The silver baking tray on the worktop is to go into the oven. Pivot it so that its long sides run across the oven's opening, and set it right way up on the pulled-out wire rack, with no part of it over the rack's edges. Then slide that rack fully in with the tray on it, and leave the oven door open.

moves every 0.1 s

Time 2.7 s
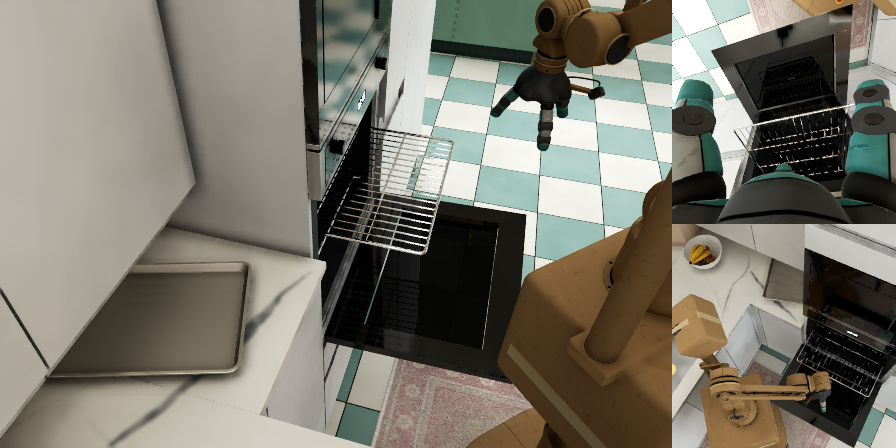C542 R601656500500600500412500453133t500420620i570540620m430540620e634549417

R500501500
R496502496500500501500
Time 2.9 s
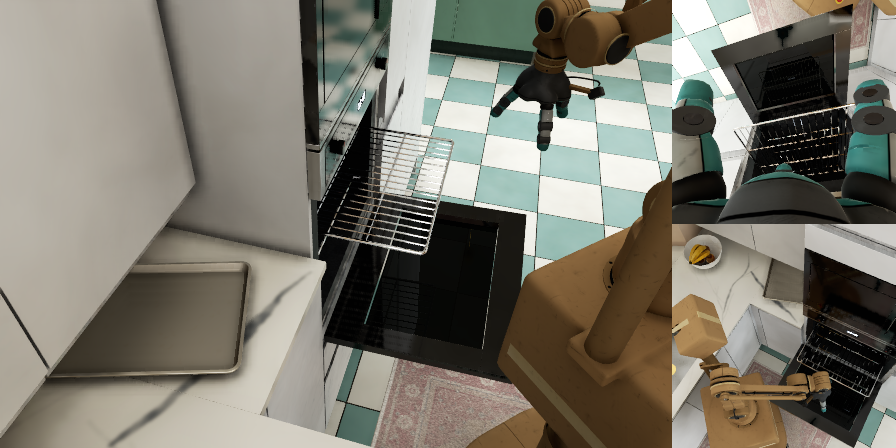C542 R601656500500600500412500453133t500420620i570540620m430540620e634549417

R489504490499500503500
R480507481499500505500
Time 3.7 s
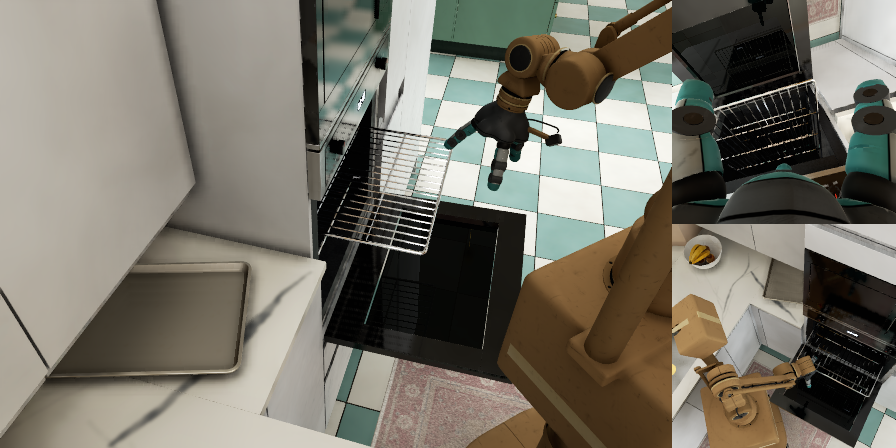C542 R571665476478597495414478454133t500420620i570540620m430540620e632549416

R452515461496500512500
R452514461496500512500
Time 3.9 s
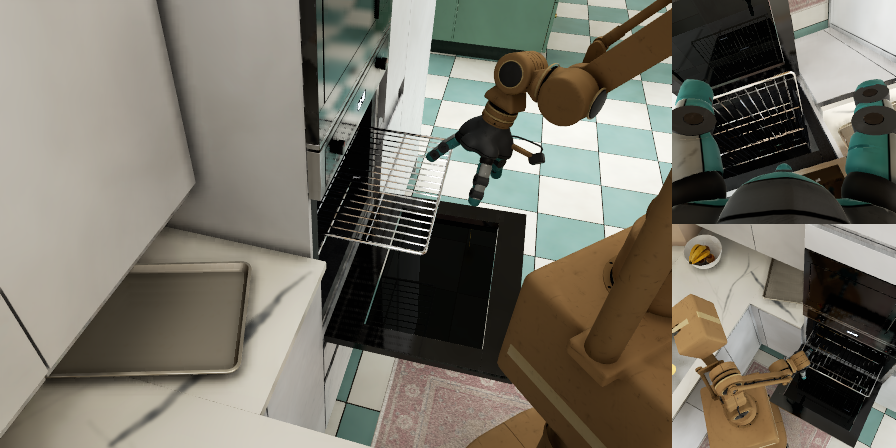C542 R561668468470595493416471455133t500420620i570540620m430540620e630549417

R453514461497500512500
R453514460497500512500
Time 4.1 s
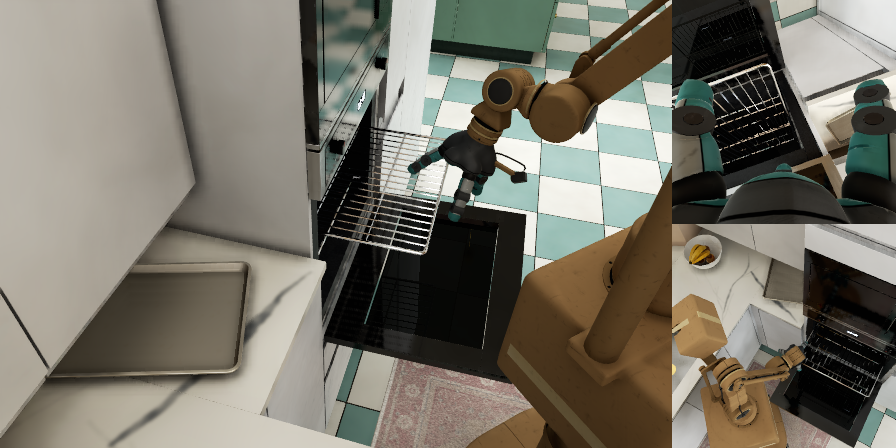C542 R551671460463592492418463455133t500420620i570540620m430540620e626550419

R453515460496499512500
R453515461496499511500
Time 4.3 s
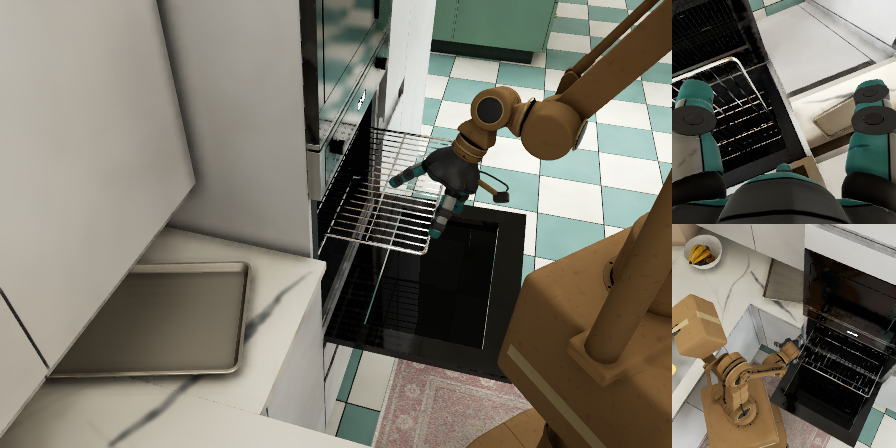C542 R541674452456589489422456456133t500420620i570540620m430540620e619551422

R453514461497500511500
R452513462497500511500
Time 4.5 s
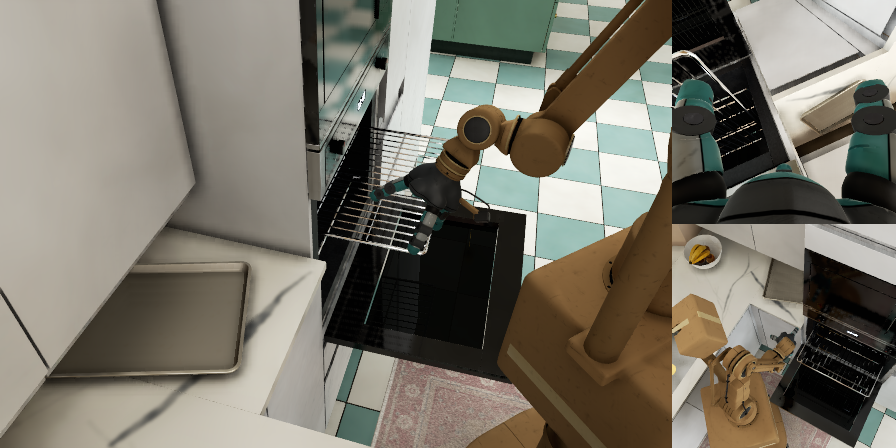C542 R531677444449585488425450457133t500420620i570540620m430540620e612553423

R452513464496501511500
R450512470496502510500
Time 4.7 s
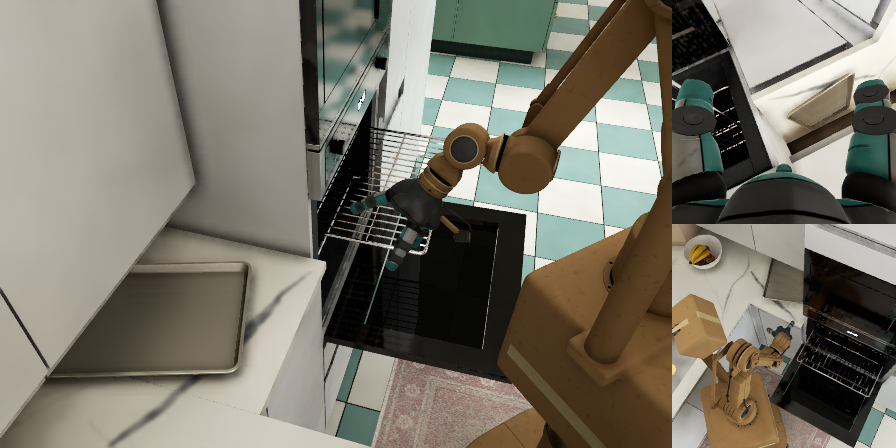C542 R520680437443581486429443459133t500420620i570540620m430540620e603556424

R449511476497504510500
R448509482497506509500
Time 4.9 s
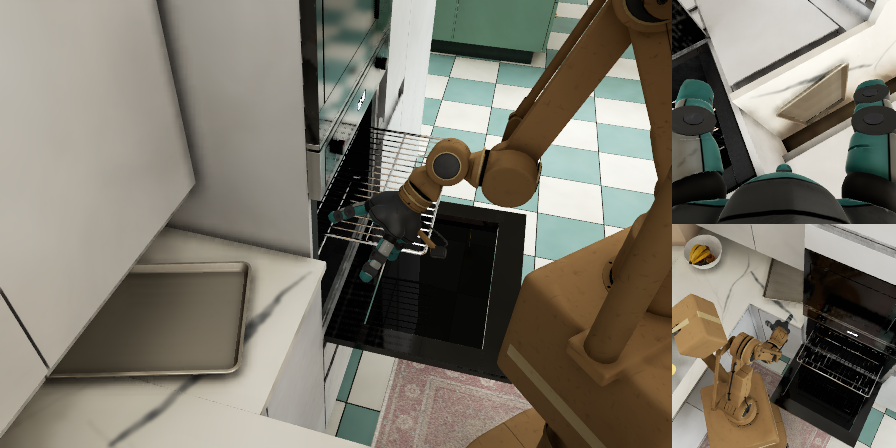C542 R509682432437577487431438462133t500420620i570540620m430540620e595560424

R447508487496508508500
R445506493496509507500
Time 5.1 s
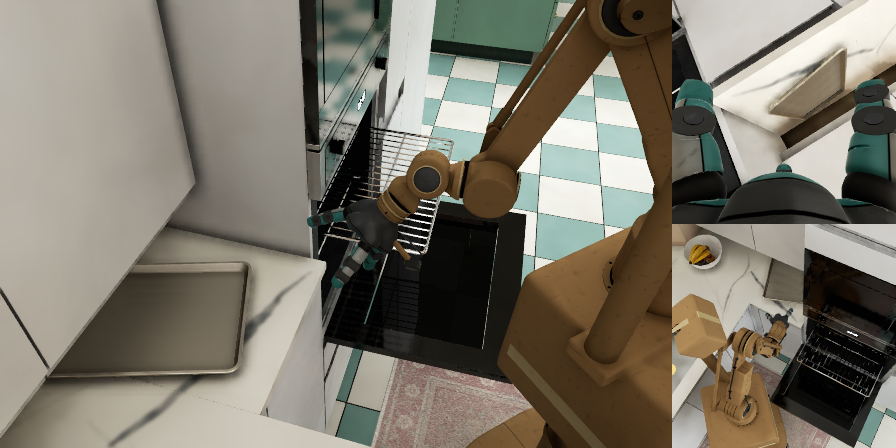C542 R498683430433573489432433469133t500420620i570540620m430540620e588563423

R444505498496510506500
R443503505496512505500
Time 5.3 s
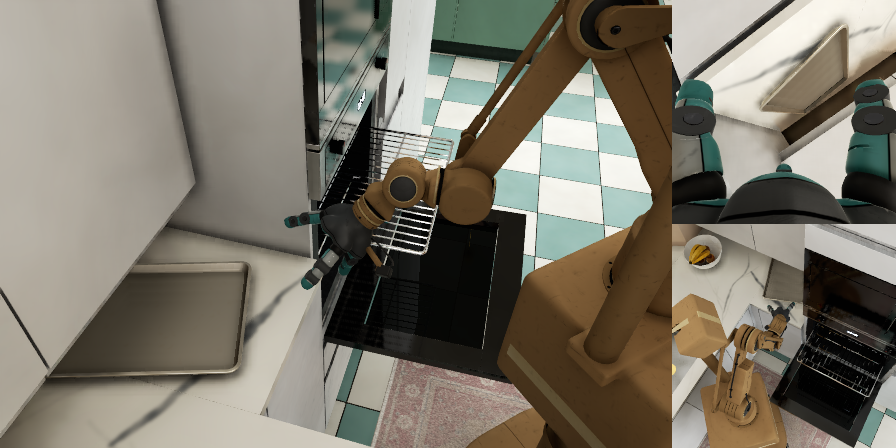C542 R486684430430571492433430475133t500420620i570540620m430540620e582567422

R441501511495514505500
R440500515495516504500
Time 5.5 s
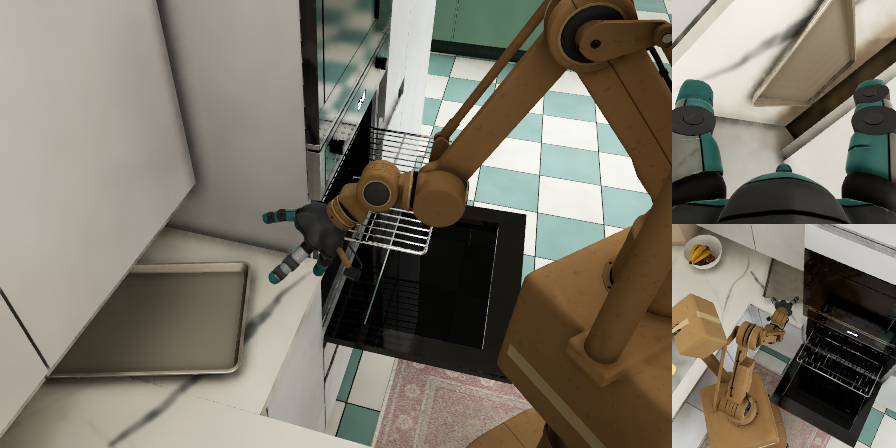C542 R474684433427568497433428485133t500420620i570540620m430540620e577571422

R439500517495516504500
R440500517496516504500
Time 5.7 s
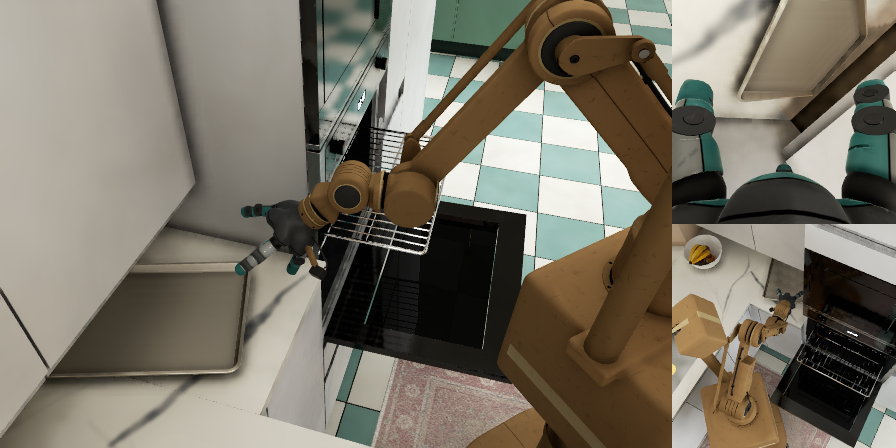C542 R461684436426567503433426496133t500420620i570540620m430540620e572576422

R441501518496516504500
R447505517496513504500
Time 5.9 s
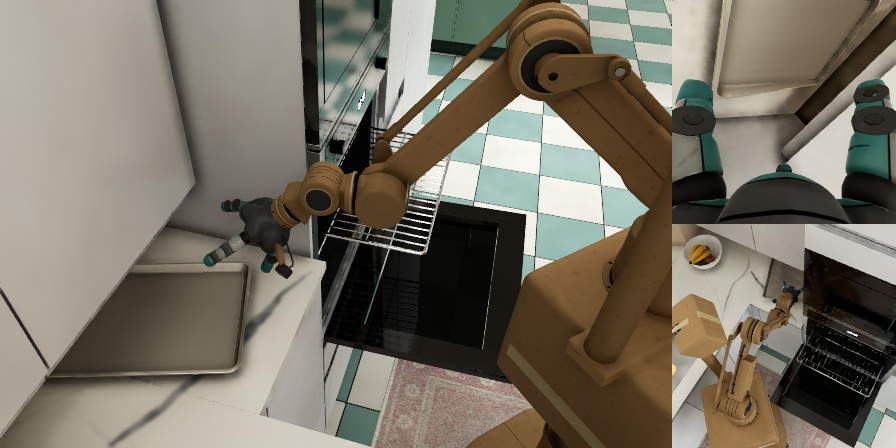C542 R449684440425566509435424505133t500420620i570540620m430540620e567582422

R456512515498509504500
R468514511499505504500
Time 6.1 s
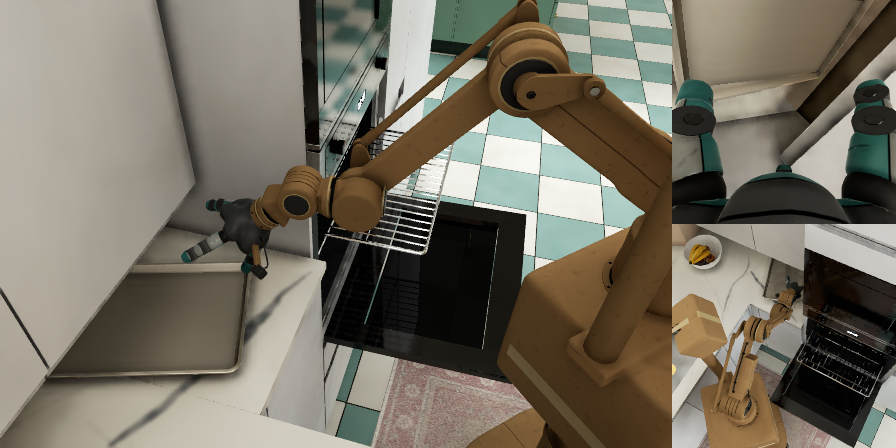C542 R440687443424564512437423510133t500420620i570540620m430540620e562588423

R479512507500502504500
R490508505
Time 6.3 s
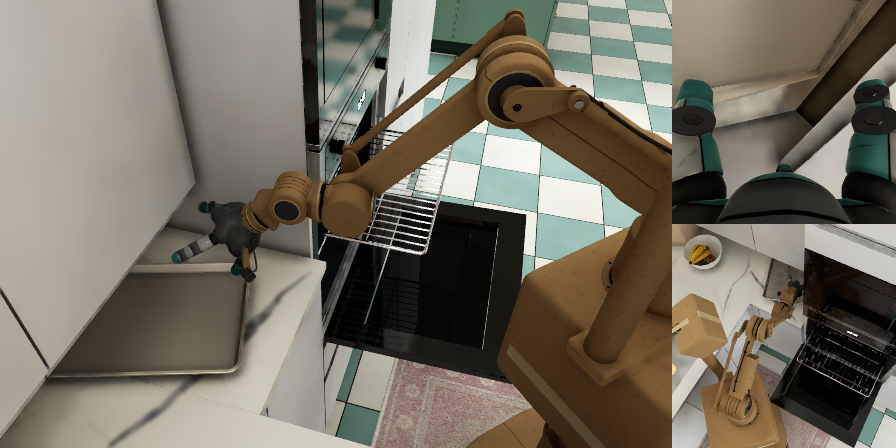C542 R436690444423562512439422510133t500420620i570540620m430540620e559593423

hold
hold
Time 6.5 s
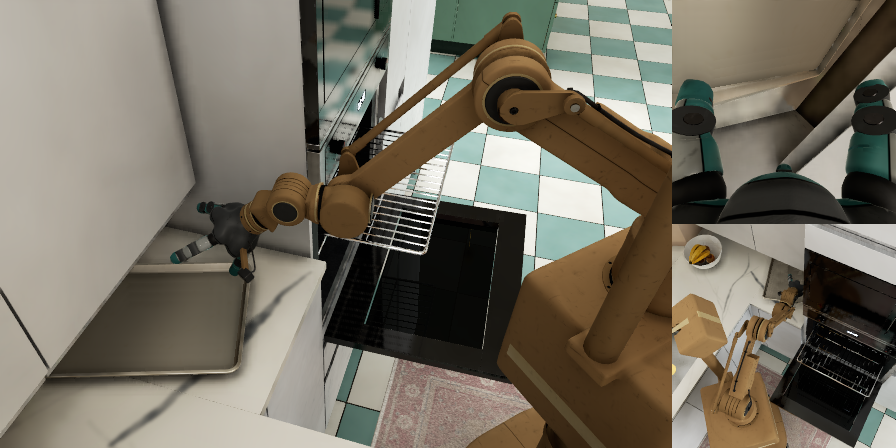C542 R436690445422562512439421510133t500420620i570540620m430540620e559595424

hold
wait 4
R502501500
